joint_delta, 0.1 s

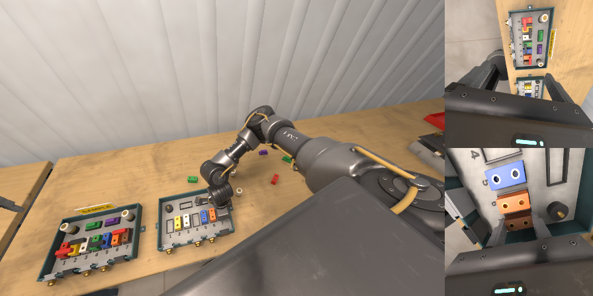R joints 70 19 -118 113 -65 -31 108, 339 -148 34, 0 0 -100, 96 -26 0, 49. L joints 132 52 -127 124 -75 19 -147, 430 371 373, 0 0 -100, 84 -54 0, 110. Torso joints 913. Base. Head -28 49. Camera 119 -37 756, 58 -31 -75, -48 -88 0

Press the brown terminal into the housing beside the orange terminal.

R501501500505498499504510 L500501500502501499502500 B500500500
